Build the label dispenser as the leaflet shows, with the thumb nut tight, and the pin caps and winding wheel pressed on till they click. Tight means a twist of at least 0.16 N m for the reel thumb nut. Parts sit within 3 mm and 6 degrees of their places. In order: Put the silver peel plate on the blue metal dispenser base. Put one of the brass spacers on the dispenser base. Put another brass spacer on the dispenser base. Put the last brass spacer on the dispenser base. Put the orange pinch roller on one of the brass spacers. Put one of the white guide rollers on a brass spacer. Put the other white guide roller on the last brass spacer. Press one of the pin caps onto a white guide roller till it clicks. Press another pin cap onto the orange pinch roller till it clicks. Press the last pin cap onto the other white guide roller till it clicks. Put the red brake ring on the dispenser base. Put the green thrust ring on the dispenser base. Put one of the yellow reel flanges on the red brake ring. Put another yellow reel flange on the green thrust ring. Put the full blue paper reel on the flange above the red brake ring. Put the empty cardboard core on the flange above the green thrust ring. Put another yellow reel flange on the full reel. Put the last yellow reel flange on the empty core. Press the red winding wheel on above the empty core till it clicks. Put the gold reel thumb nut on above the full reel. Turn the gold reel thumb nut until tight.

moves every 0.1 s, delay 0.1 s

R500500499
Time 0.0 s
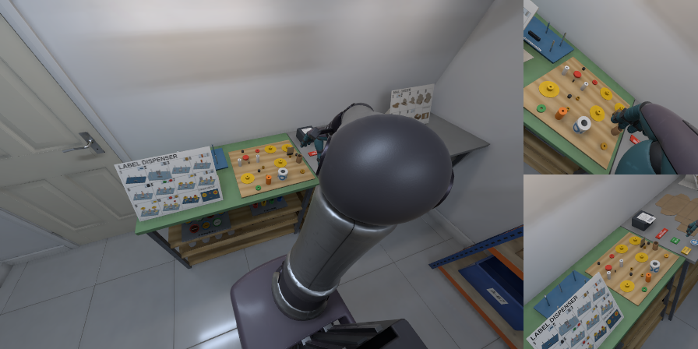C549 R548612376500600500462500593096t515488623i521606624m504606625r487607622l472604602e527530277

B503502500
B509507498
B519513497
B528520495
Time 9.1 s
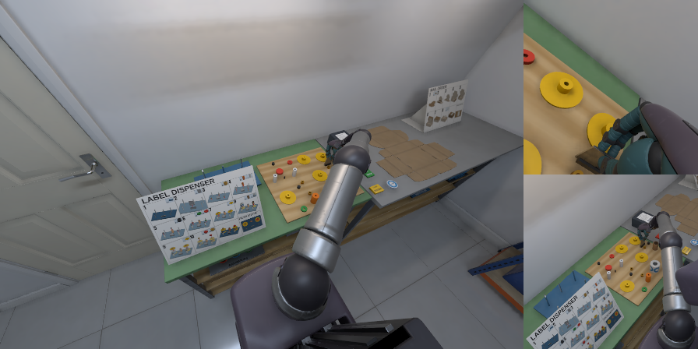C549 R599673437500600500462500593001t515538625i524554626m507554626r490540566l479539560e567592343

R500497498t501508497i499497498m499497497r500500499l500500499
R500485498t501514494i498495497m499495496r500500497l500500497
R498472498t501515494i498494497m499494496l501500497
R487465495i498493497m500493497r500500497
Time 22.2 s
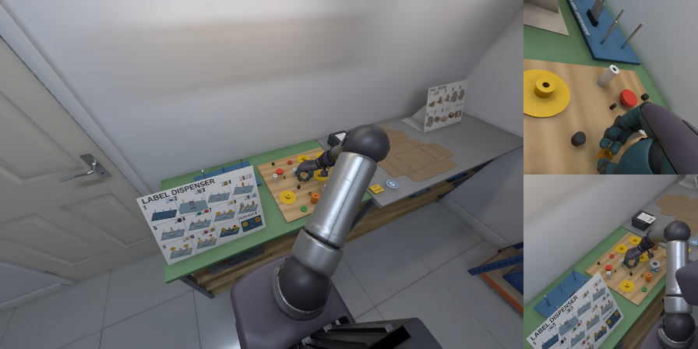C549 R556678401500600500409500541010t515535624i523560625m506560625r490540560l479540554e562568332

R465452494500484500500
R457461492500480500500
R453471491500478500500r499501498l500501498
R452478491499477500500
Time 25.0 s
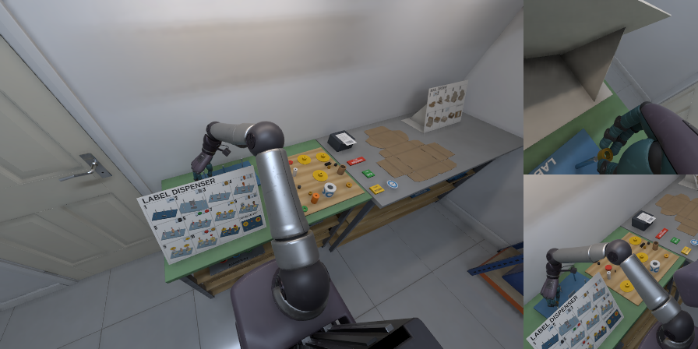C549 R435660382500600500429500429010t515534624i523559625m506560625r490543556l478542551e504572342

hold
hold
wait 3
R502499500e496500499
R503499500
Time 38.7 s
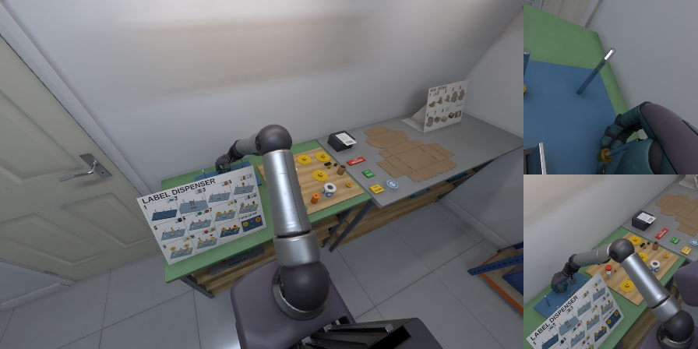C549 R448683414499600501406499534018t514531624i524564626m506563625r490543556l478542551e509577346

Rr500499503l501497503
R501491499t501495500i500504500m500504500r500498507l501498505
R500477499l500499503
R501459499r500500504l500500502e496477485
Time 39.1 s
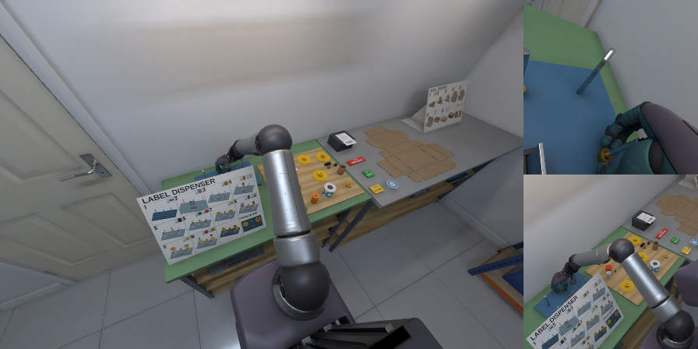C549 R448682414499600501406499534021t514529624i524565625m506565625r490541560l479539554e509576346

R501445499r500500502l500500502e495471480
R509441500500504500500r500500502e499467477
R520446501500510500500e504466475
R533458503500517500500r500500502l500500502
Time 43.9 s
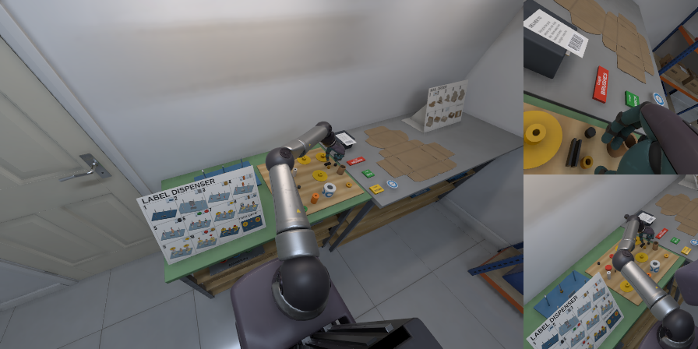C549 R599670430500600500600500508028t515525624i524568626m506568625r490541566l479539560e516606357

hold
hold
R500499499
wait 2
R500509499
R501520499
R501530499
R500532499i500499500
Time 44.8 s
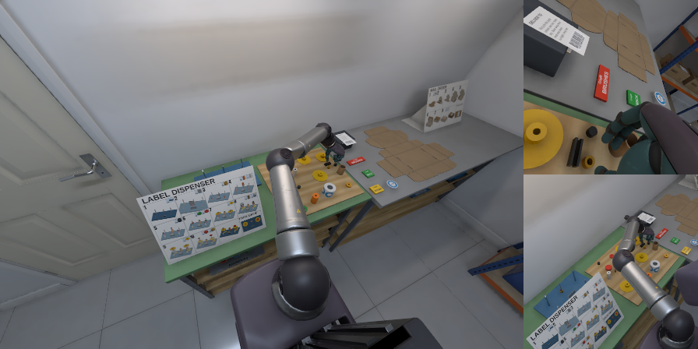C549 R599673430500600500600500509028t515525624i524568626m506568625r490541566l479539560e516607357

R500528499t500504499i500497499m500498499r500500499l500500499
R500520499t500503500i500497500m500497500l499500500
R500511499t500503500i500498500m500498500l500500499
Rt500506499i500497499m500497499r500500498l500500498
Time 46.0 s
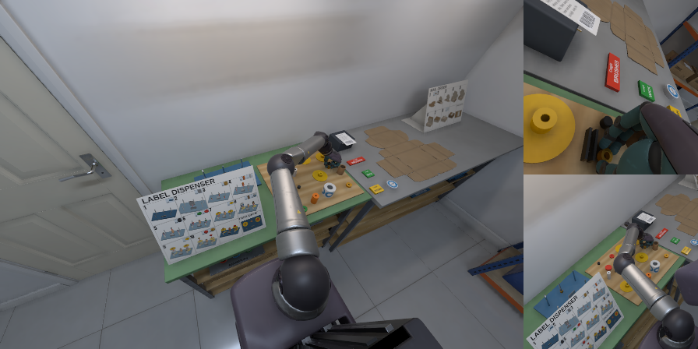C549 R599685431500600500600500508012t515532625i524559626m506561626r490540566l479539560e518613358

Rt500508497i499497498m500495497r500500497l500500497
R499497499m500495498l501500497
R496486498500497500500r500500497
R492474497500494500500r500500497l501501497e485482496
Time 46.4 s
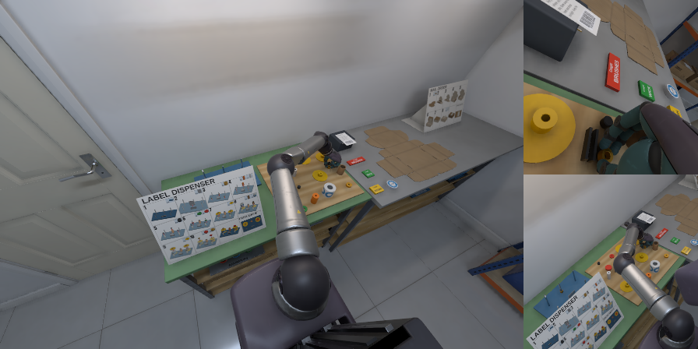C549 R599684430500600500600500509011t515533624i524559625m506560625r490540563l479539557e517613358

R484470495500488500500e476474494
R476474494500482499500r500500497l500500498e469469491
R471481492500478499500r500500497l500500498e469465489
R469485492500477500500t501508498i499497499m500495498l500500498e473464487
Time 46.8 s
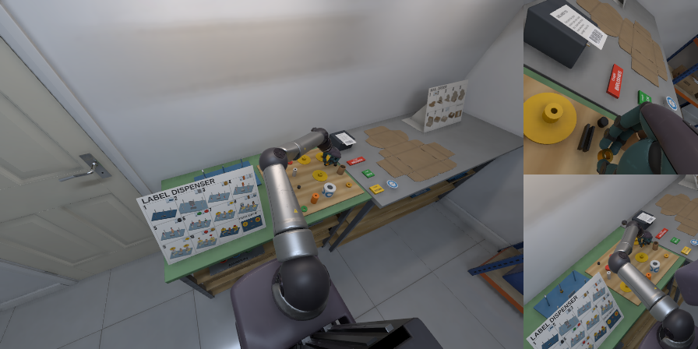C549 R593675429500600500597500525011t515533624i524559625m506560625r491540560l479540554e510605356

R469489491500477500500t501510498i499496499m500494498r499501498l500501498
R470490492500477500500t500508498m500495498
R470492492500477500500t500507498i500497499r500501499l500501499
R470492492500477500500r500501499l500501499
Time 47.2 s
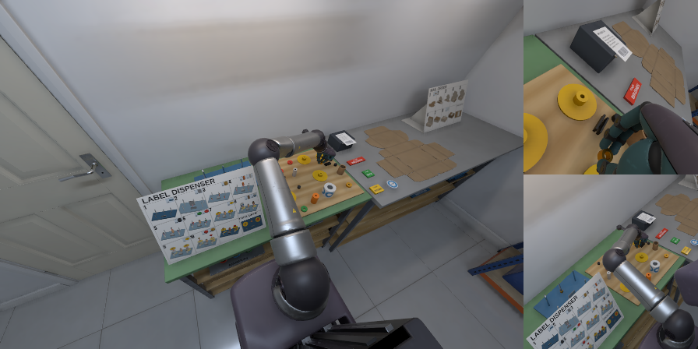C549 R583671427500600500586500551011t515534624i523559625m506560625r490541558l479541552e502592351

R469493492500476500500
R469493492500476500500r500501499
R470494492500477500500
R470494492500477500500
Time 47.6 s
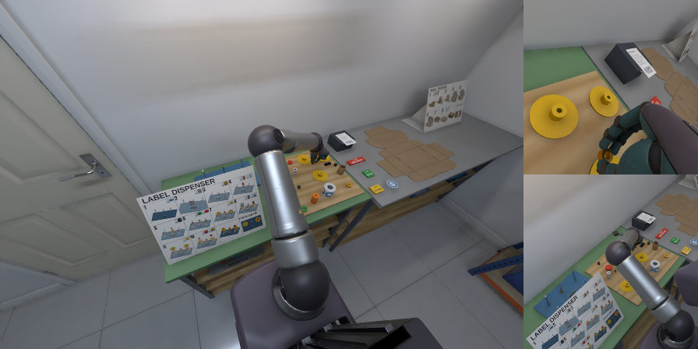C549 R572669424500600500568500573011t515533624i524558625m506560625r490542557l478541551e503576345

R470494492500477500500
R470494492500476500500
R470494492500476501500
R470494493500476501500
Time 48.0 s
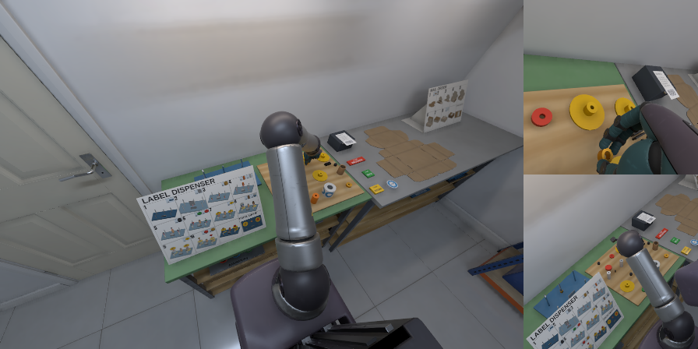C549 R561668422501600500544500590011t515533624i524558625m506560625r490542556l478541551e512563338

R470494493500477501500
R470495493500477500500
R470495492500477500500
R470494492500476500500
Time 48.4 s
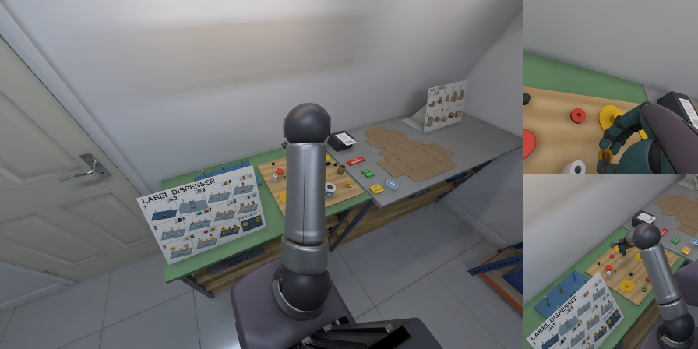C549 R550666419500600500517500598011t515533624i524558625m506560625r490542556l478541551e525555332

R470494492500476501500t501509497r499501500
R470495492500476501500t500508498e524496491
R469495493500477501500
R469495493500477500500t500507498
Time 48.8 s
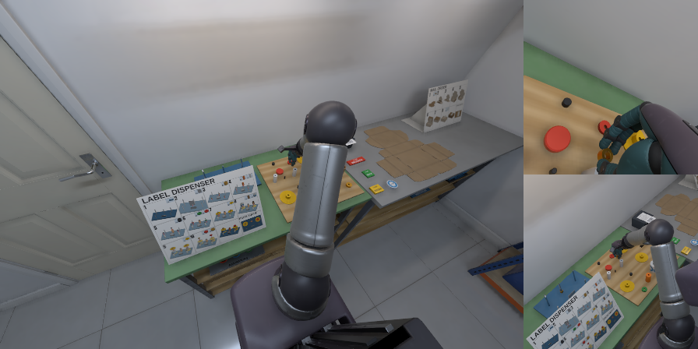C549 R540664417500600500488500599010t515534624i524558625m506560625r490543556l478541551e535552327

R469496492500477500500
R470496492500477501500
R471496492500477501500
R470496492500476501500
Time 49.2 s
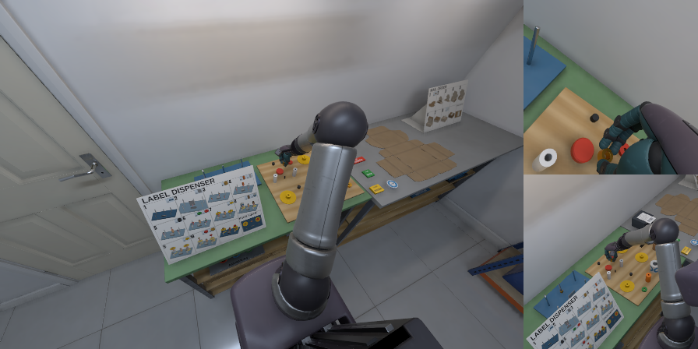C549 R529663415501600500461500592011t515533624i524558625m506560625r490543556l478541551e540551326

R470496492500476500500
R470496492500477500500
R470496492500477501500
R469496492500477501500
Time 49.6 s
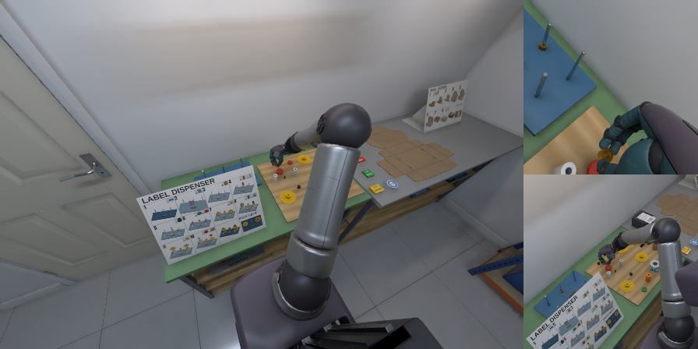C549 R518662412501600500436500577011t515533624i524558625m506560625r490543556l478541551e542552326

R470497493500477500500
R469497492500476500500
R470497492500476500500
R470497492500477501500
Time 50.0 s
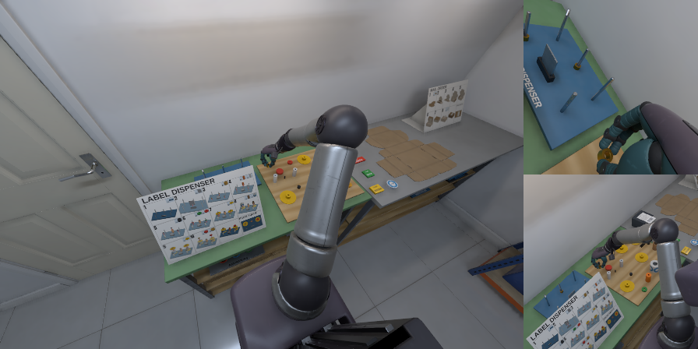C549 R507661410501600500417500555011t515533624i524558625m506560625r490543556l478541551e543554328

R470497492500477501500
R469497492500477500500e490509512
R470498492500477500500e488509513
R470498493500477500500
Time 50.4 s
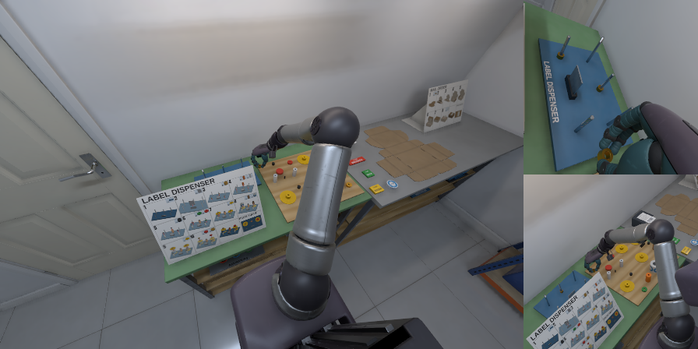C549 R496660407500600500405500530011t515533624i524558625m506560625r490543556l478541551e541557332

R470499493500477500500
R471500493500477500500
R475503493500480500500
R481504494500485500500
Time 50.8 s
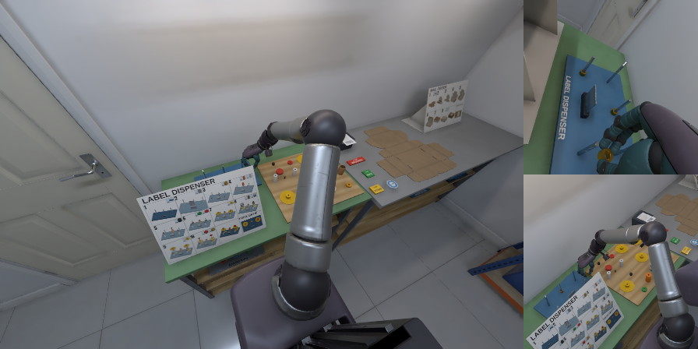C549 R486660405500600500400500502011t515533624i524558625m506560625r490543556l478541551e537561336

R489503496500491500500
hold
hold
hold
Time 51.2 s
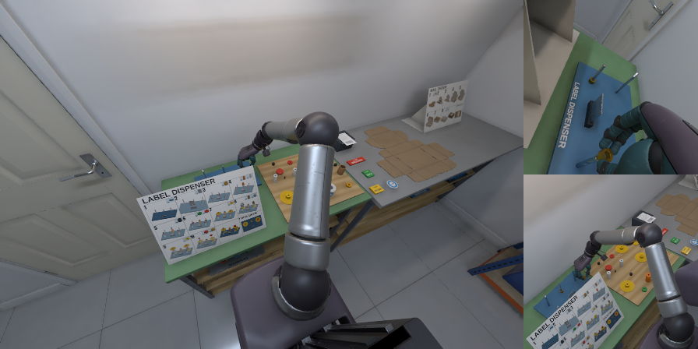C549 R482662404500600500400501491011t515533624i524558625m506560625r490543556l478541551e535564339

R500509499500500502500
R500520498501500503500
R500530498
R500535498
R500537499
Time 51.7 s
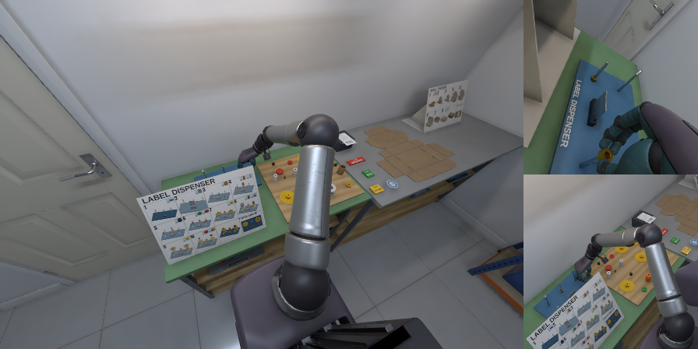C549 R482667404498600501400498491011t515533624i524558625m506560625r490543556l478541551e536567341

R500536499t501508498i499498500m499496499
R500531499
R500523499
R500513499
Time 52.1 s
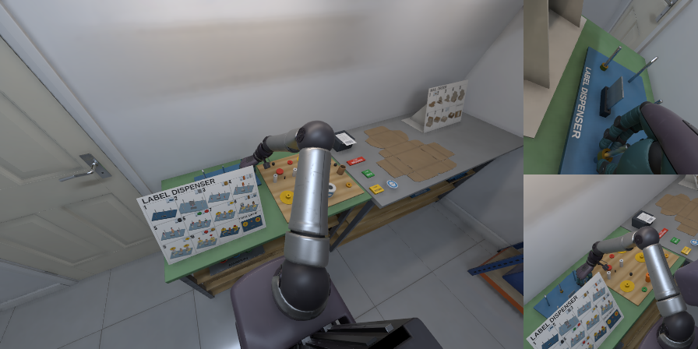C549 R482680404498600501400498491011t516534624i524559625m506560626r490543556l478541551e537574346

hold
R500501499
hold
hold
hold
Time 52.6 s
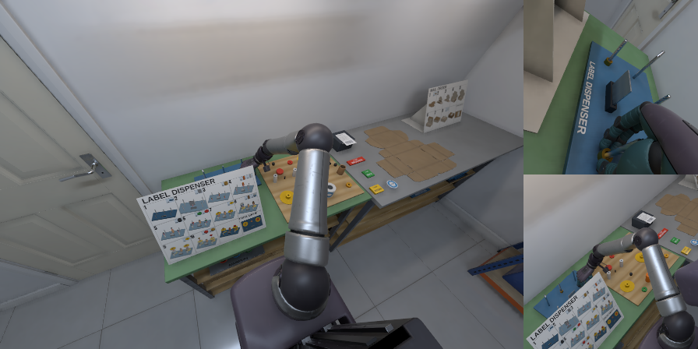C549 R482684404498600501400498491012t516533624i524559626m505560626r490543556l478541551e537576347

Rt500506498i500498499
Rt500502500i500499500m500499500
Rt500499500i500501500m500501500
Rt500497500i500504500m500503500
Rt500496500i500504500m500504500
hold
Rt500499500i500503500m500502500r500499502l500499501
Rr500498504l500499504
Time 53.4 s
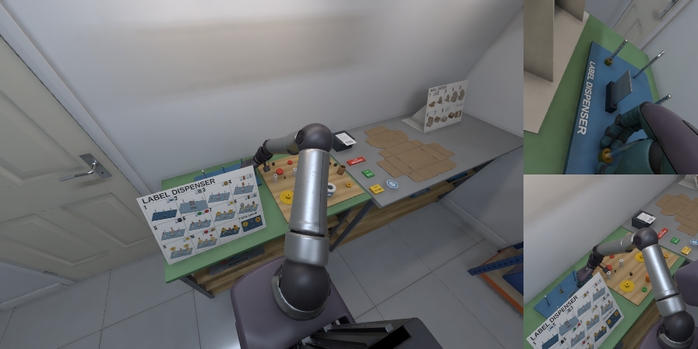C549 R482684403498600501400498491019t516529624i524563626m506564626r490543557l478541551e537576347

R501497499t499495500i500506500m501505500l500499503
R501485499t499489500i500511500m501511500r501497504l501499505
R500471499r501498504l501499504
R500454500l501499504
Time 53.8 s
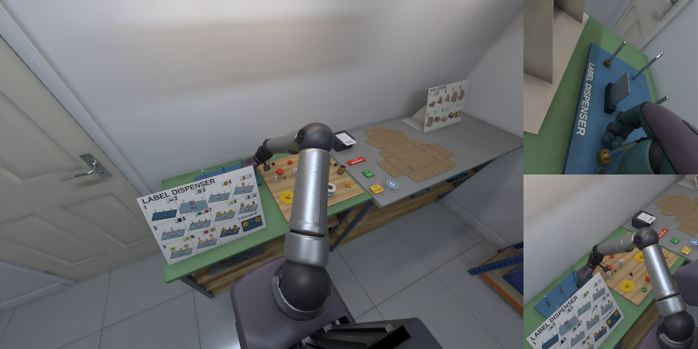C549 R482681403498600501400498491034t515522624i524572626m506572626r490540562l478540556e537575346

R502445498500501500500r500500502
R513446494500506500500
R527455489500511500500r500501501l500500501e509463468
R540470484500516500500
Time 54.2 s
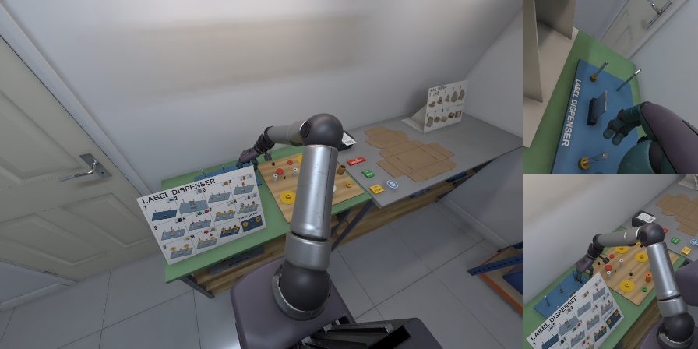C549 R484663403498600502400498495042t515518624i524575626m506575626r491539564l479539559e538565339

R547482481499519500500r500501501
R551492480499521500500
R552497479499522500500
R552500479500522500500
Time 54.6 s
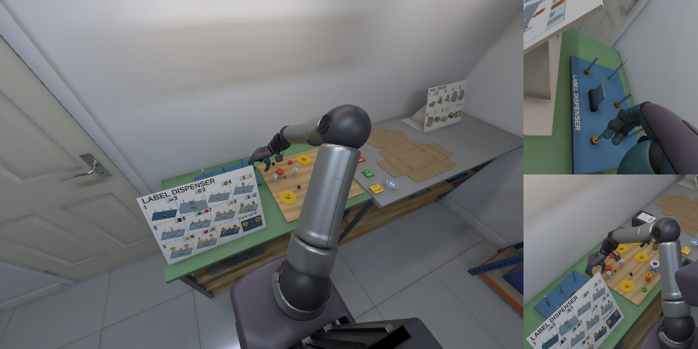C549 R501657397498600502402498518042t515518624i524575626m506575626r491540565l479539560e544553327

R552502479500522500500
R552503479499521499500
R552504479499521499500
R552504479499521499500
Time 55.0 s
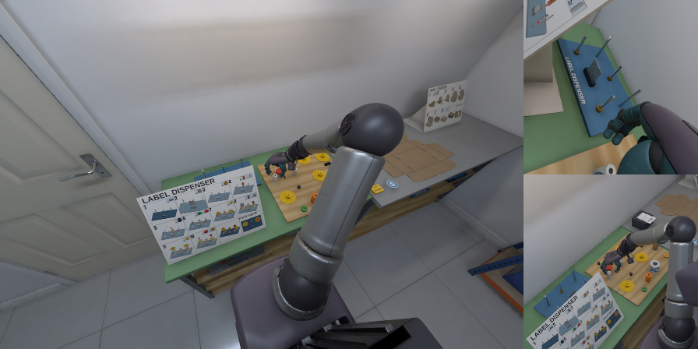C549 R519658390499600501410498544042t515518624i524575626m506575626r491540565l479539560e550547317

R552504479500522500500
R552505479500522500500
R552505479500522500500
R551506479499521499500
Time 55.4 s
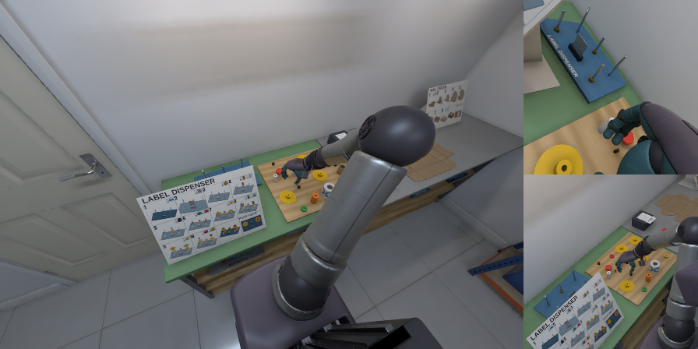C549 R537660383499600501425498566042t515518624i524575626m506575626r491540565l479539560e555544308

R551506479499521499500
R551507479499521499500
R549507480500520500500
R541508483500517500500
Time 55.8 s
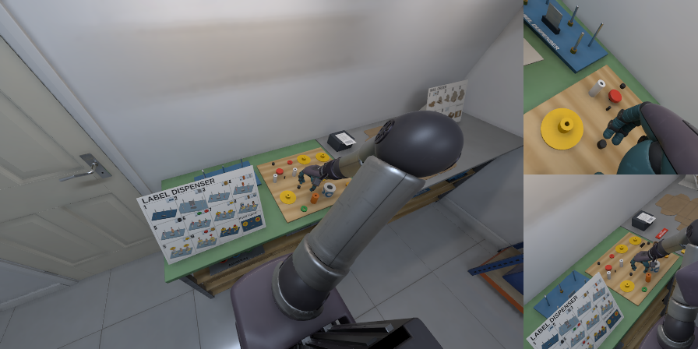C549 R555662376500600500444500583042t515518624i524575626m506575626r491540565l479539560e558543301

R532509486500513500500
R518507491499508499500
hold
hold
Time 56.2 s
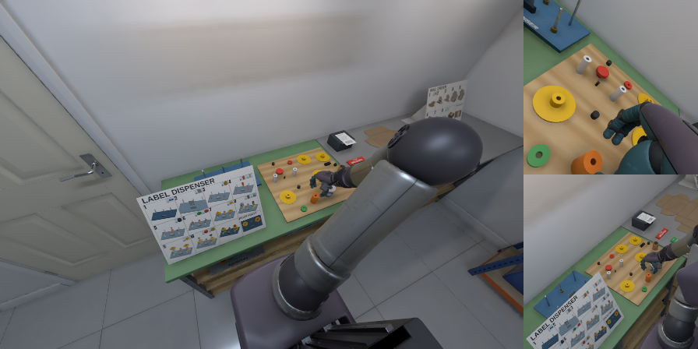C549 R566665372500600500457500590042t515518624i524575626m506575626r491540565l479539560e562543298

R500499500500500500500
hold
hold
R500512499e508506506
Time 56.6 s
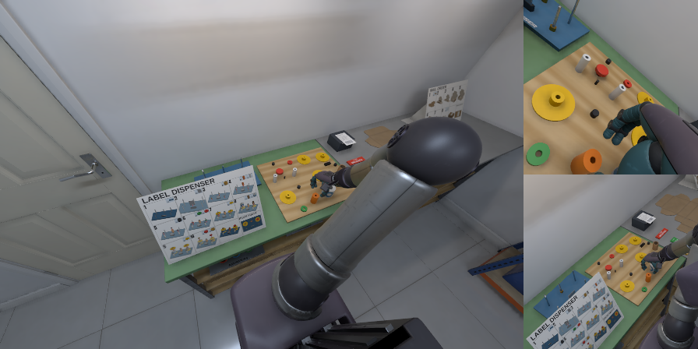C549 R566665372500600500458500591042t515518624i524575626m506575626r491540565l479539560e562543298

R500525499e519514510
R500537499e530523512
R500539500i500499500m500499500e534527511
R500534499t501505500i500497500m500497499l500500499e531525508
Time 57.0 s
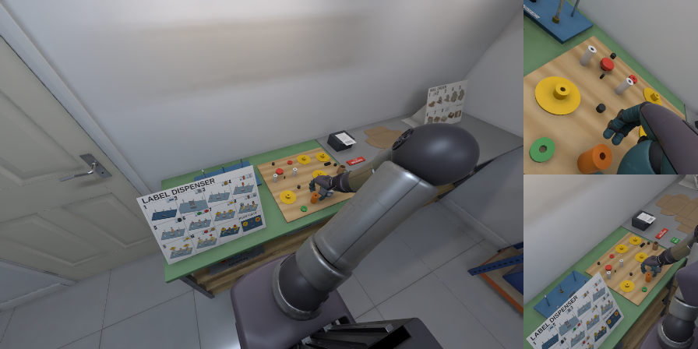C549 R566674372500600500458500591042t515518624i524575626m506575626r491540565l479539560e568547301

R499525499t500503500l501500500e524520504
R499514499t500505499i500497499m500497499e515512501
Rt500499500i500499500m500501500l500500501e507505500
Rt500499500m500500501
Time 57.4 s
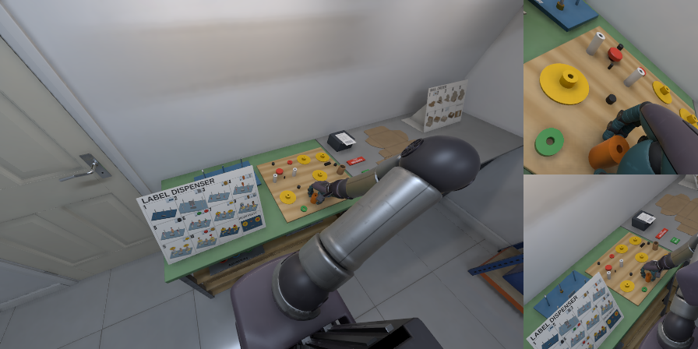C549 R566682372500600500458500591034t515523624i524572625m506572625r491540565l479539560e576555303

Rt500503501i500496501m500496501
Ri500495500m500493500
Rt500504500i500494500
Rt500505500i500494500m500494500
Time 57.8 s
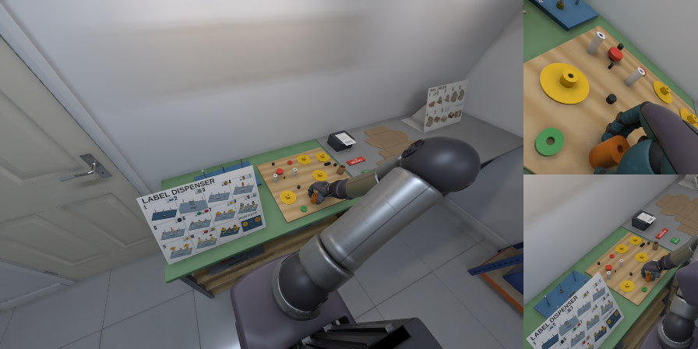C549 R566683372500600500458500591028t515524625i524568626m506568625r491540566l479539560e577555303

Rt500503499i500498499m500499499l500500499
Rt501509498i499497499m500497499r499500499l500500498
R500497499t501515496i499495498m500495497r500500497l501500497
R500486499t501515496i499493498m499494498r500500497
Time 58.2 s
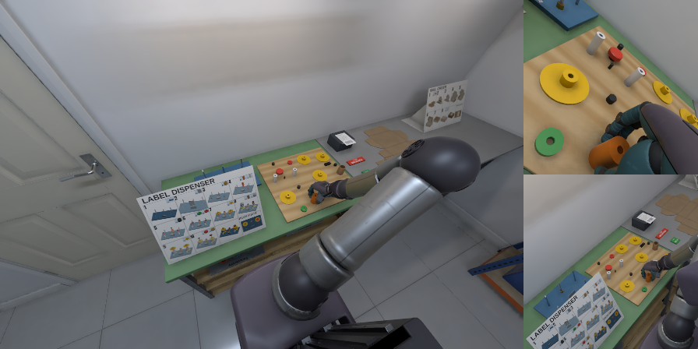C549 R566683372500600500458500591026t515526624i524567626m507567625r490540565l478539559e577555303

R497473500i499492498m499493498r500500497l501501497
R487467504500497500500r500500497
R474469508500492500500r500500497l500500498
R460475514500487500500r500500497l500500498
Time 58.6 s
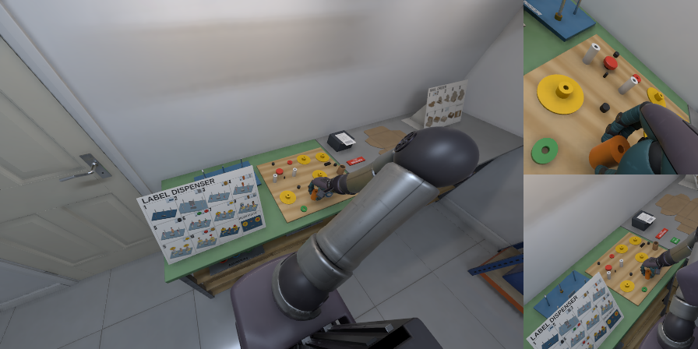C549 R564674373500600500456500590025t515527624i524567625m506566625r490540561l479540555e570550302

R449480518500484500500
R442484521500482500500r500501497l500501498
R439486522500481500500
R438487522500480500500
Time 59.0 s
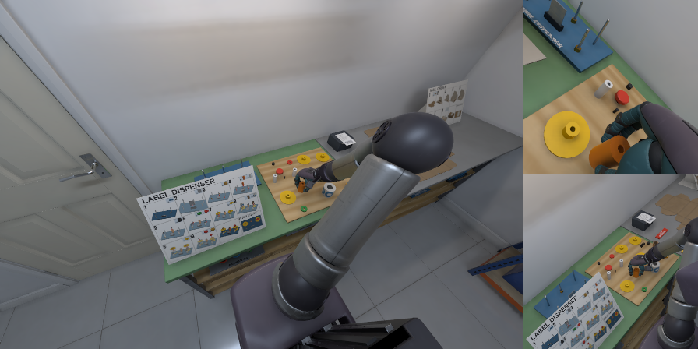C549 R546667379500600500439500579024t515527624i524567625m506566625r491541558l479540553e560546306

R438487522500480500500r499501499l500501498
R439487521500480500500
R439488521500481500500
R439488521501481501500r500502499
